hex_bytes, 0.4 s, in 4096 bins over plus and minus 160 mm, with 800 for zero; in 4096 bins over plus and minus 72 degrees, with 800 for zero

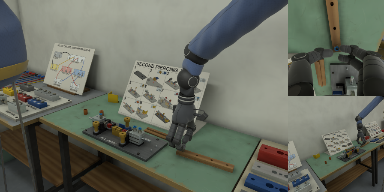R 157 484 797, -1 100 -1, -64 -1 -77, 14, tips 0 -19 157, 15 18 159, -15 17 159. Base. Camera 521, 1 34 94, 100 -2 0

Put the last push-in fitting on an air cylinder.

80180484E800800800F048008118088007F48038007F0808800800800
